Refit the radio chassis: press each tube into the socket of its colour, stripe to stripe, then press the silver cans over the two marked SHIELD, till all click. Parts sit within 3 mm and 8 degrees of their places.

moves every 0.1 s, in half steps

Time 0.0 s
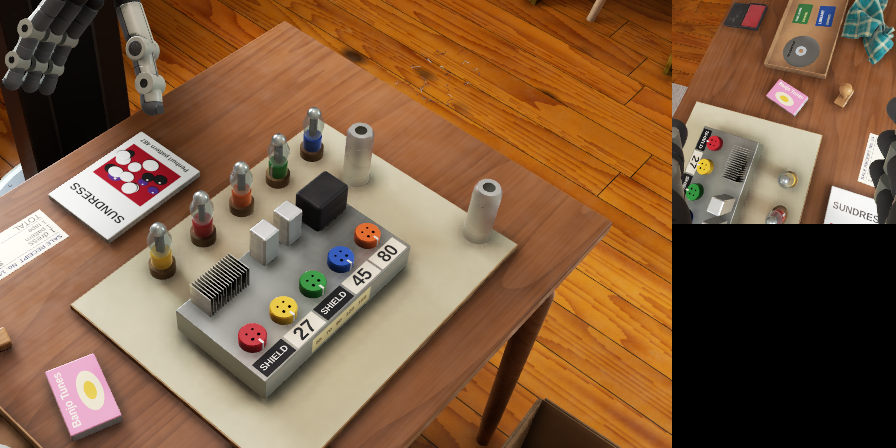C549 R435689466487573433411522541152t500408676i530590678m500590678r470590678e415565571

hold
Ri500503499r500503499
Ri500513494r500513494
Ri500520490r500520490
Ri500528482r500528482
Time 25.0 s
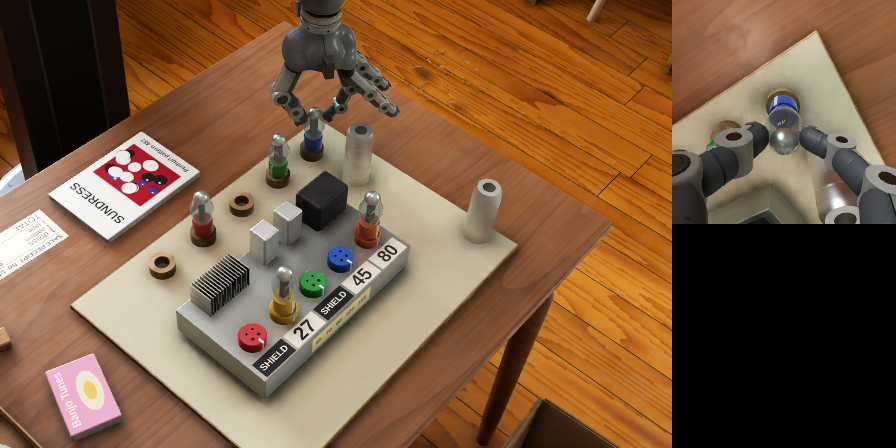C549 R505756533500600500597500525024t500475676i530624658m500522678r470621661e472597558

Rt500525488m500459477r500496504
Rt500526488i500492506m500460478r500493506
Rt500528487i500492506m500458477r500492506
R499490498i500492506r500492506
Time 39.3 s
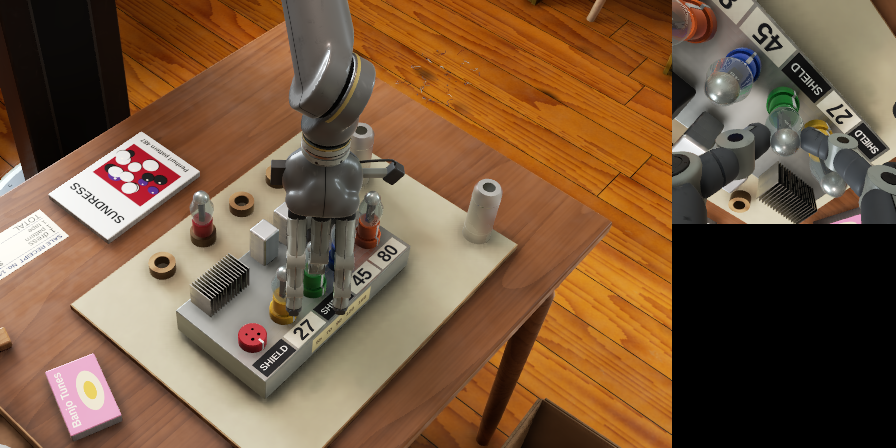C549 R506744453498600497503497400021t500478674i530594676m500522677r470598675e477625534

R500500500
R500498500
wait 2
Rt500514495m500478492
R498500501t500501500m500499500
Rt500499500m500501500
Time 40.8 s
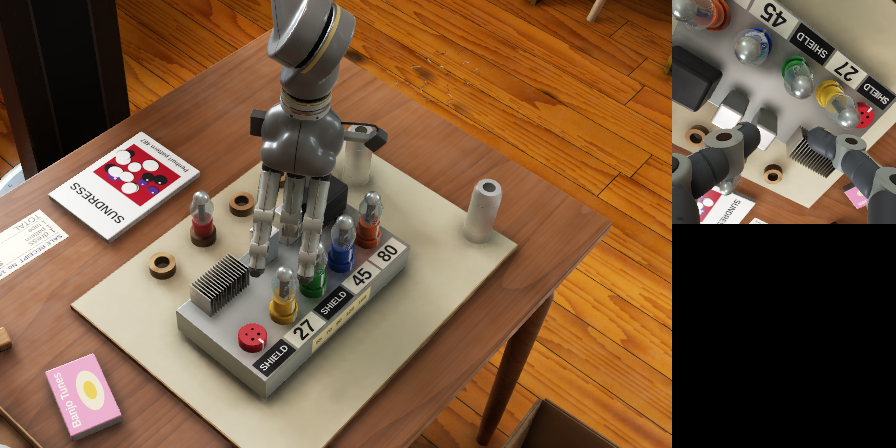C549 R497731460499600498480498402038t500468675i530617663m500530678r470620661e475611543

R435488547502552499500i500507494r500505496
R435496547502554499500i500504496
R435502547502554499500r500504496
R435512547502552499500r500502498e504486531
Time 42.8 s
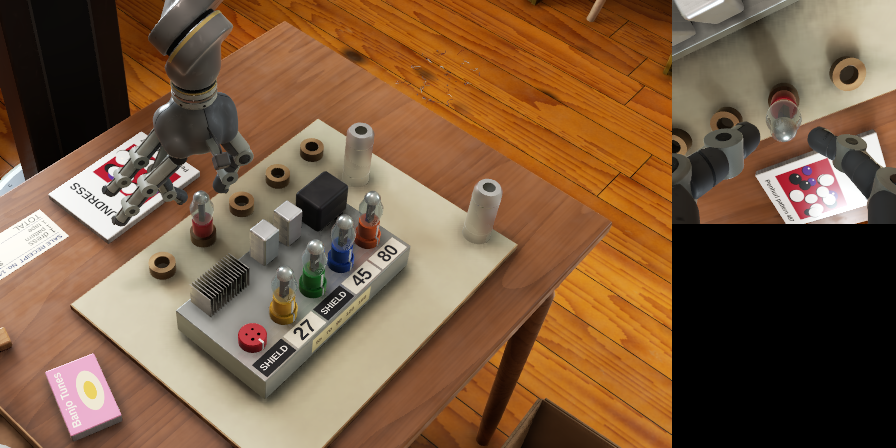C549 R464752484500600500408500460038t500468675i530624657m500530678r470622659e478610550

R499526498t500511500m500489500
R500516500m500489500
R500508500t500511500m500490500r500503497
Rt500505498i500498502m500490496r500502498
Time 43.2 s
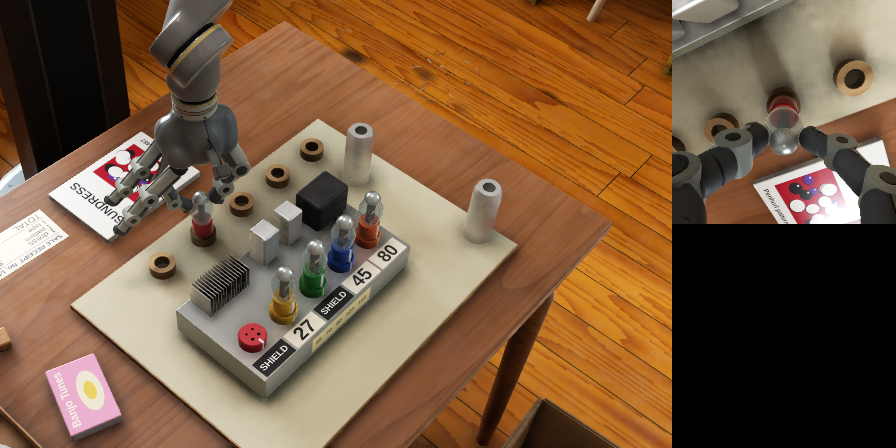C549 R464756484500600500408500460024t500476676i530624657m500523679r470621660e479613548

Rt500515494i500496504m500473488r500499501
Rt500525488i500493506m500459478r500496504
R500498500t500526488i500492506m500459478r500493506
R500480500t500527488i500492506m500458478r500492506
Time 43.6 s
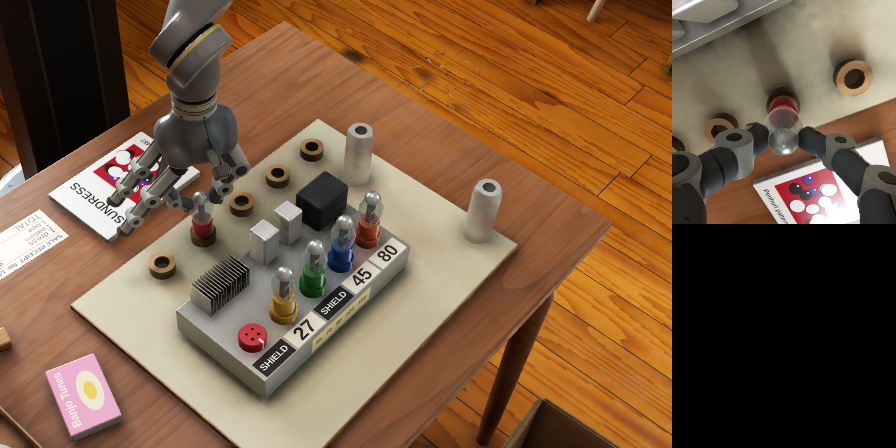C549 R464756484500600500408500460021t500476675i530618662m500521677r470617664e479613548

R500460497500496500500i500492506r500492506
R505442485500482500500i500492505r500493505
R510434472500466500500i500492505r500494504e482468510
R515438463500450500500i500492505r500498501
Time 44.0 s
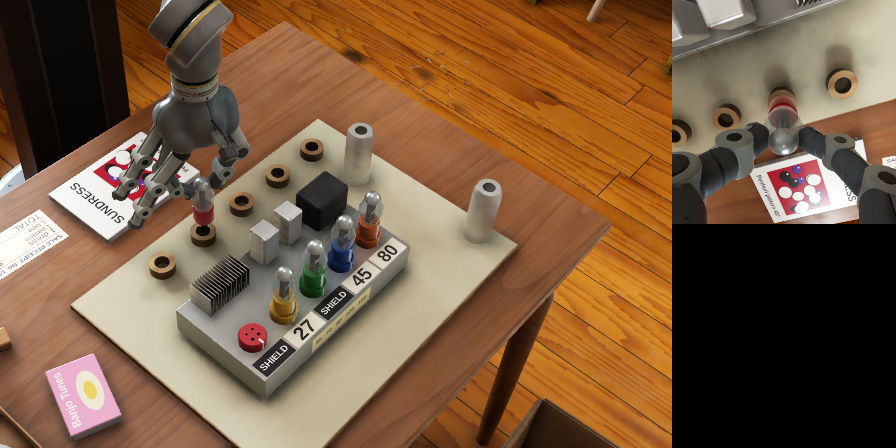C549 R465744481500600500415500448021t500476675i530608669m500521677r470608670e475606551

R517448461500438500500i500492505r500499501
R515454460500432500500i500492505r500498501
R517458459501430502500i500491504r500497502
R517462456501430502500r500498501
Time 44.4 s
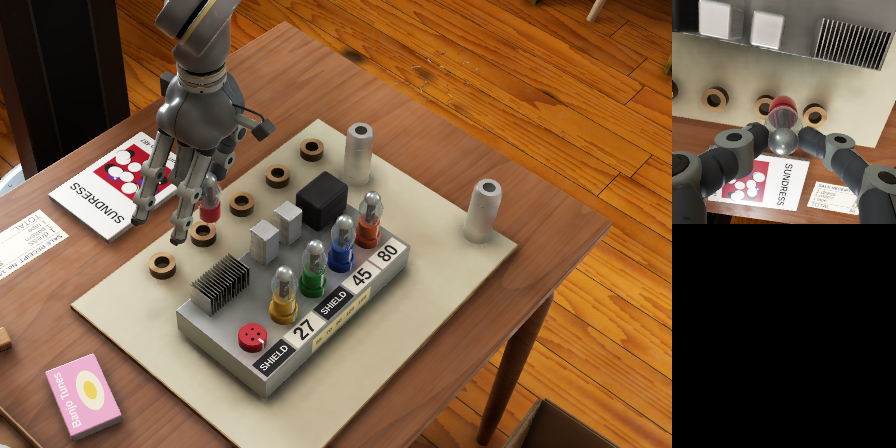C549 R468734472500600500452500413021t500476675i530599674m500521677r470606672e468600547

R519466454502430499500i500495502r500498501
R520472450500430497500
R520478447499430498500r500498501
R522486446500430500500r500497501
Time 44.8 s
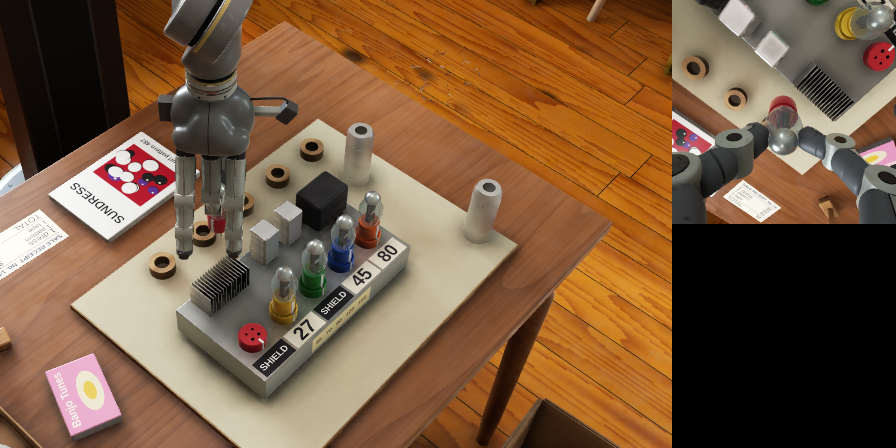C549 R473727461501600500505500400021t500476675i530595676m500521677r470604673e462599539

R523490445500430500500e487520461
R523494445500432500500r500497501
R522498446499430498500r500496502
R521502445499430498500r500495502
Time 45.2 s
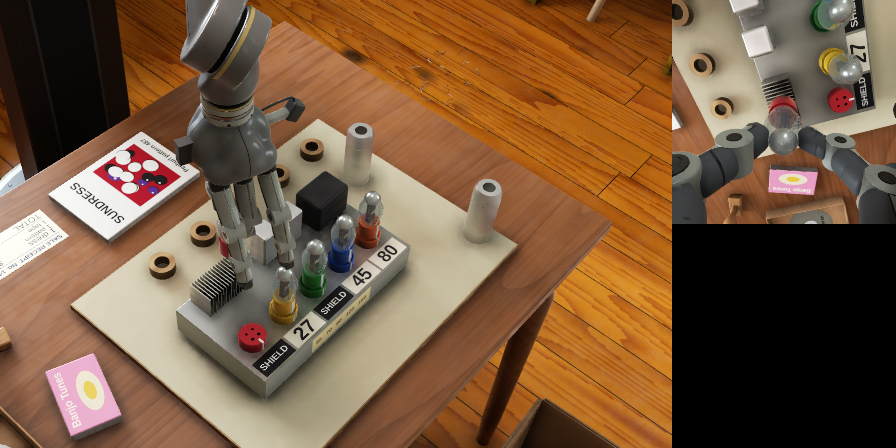C549 R478726449500600501556500417021t500476675i530595676m500521677r470600674e458604530

R522506443499430498500
R523510445499430498500
R522516446500434500500
R520532447500444500500
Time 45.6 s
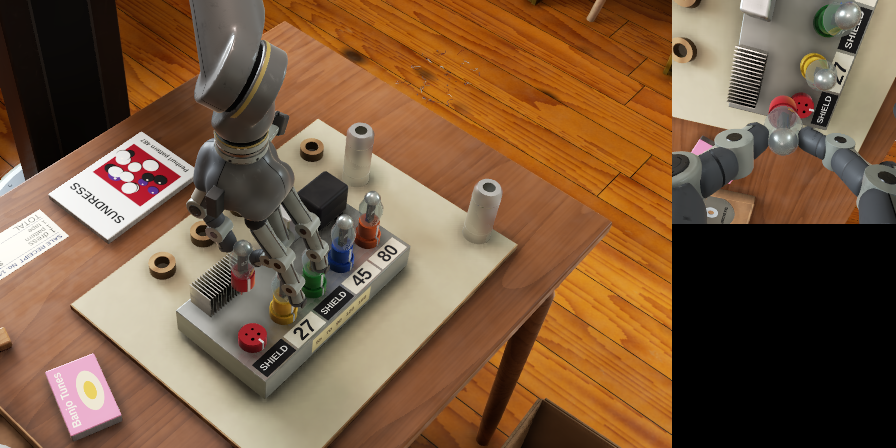C549 R483728436500600501591501458021t500476675i530594676m500521677r470595676e455614519

R519546452499456498500
R513548470499474498500
R506540489499490498500
R500522497
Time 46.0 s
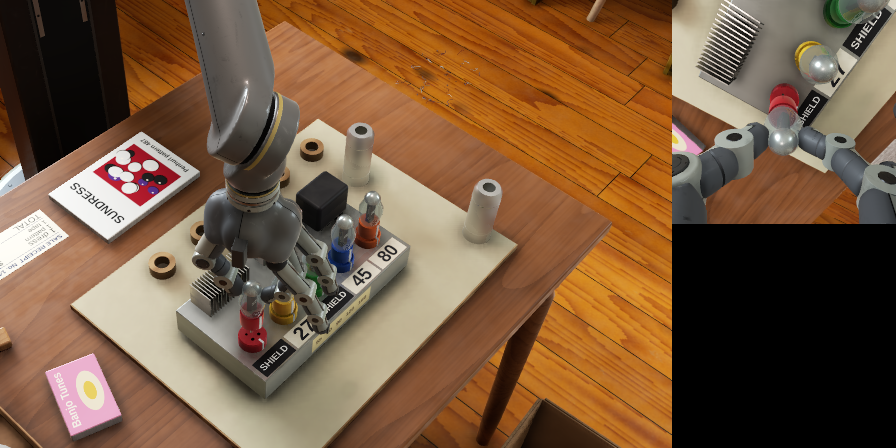C549 R486738429500600501598500479021t500476675i530594676m500521677r470595676e454626511

R500506500499500498500
hold
hold
hold
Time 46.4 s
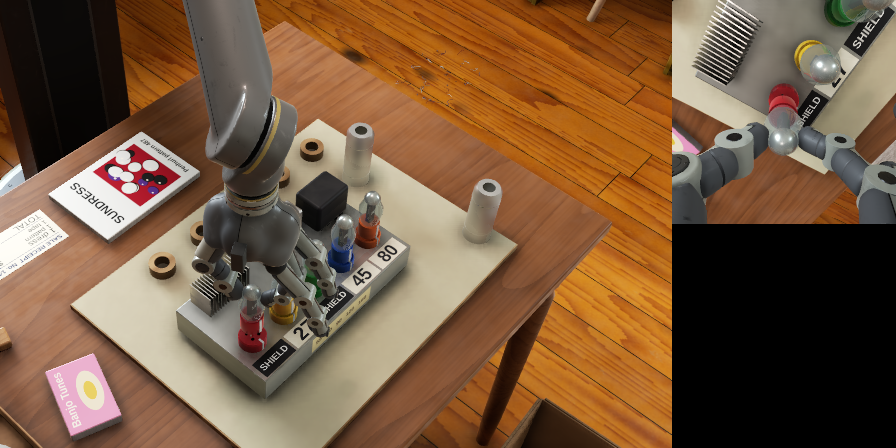C549 R486739429500600501598500479021t500476675i530594676m500521677r470595676e454626511

R501504502
R501508502499498498500
R501510502
R500510500
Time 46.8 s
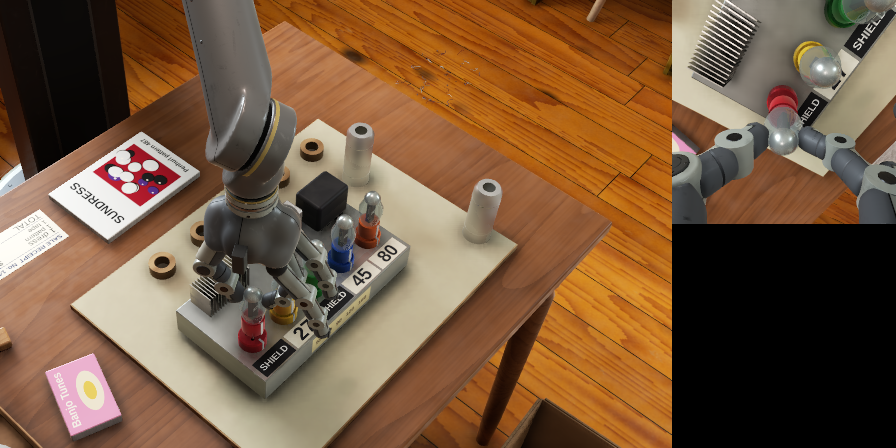C549 R486741429501600500598499480021t500476675i530594676m500521677r470595676e454626511

R500510500
R500510500
R500510500
R500510500
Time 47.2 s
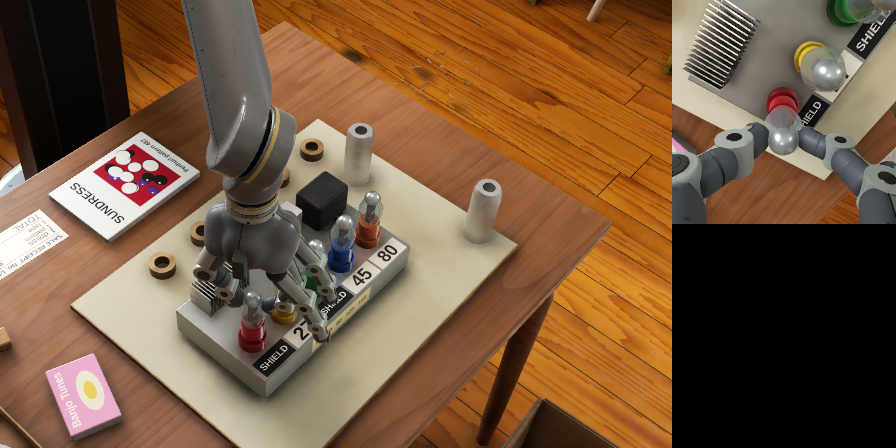C549 R486743429501600500598499480021t500476675i530594676m500521677r470595676e454628511

R500506500
hold
hold
R500512500
R500524500
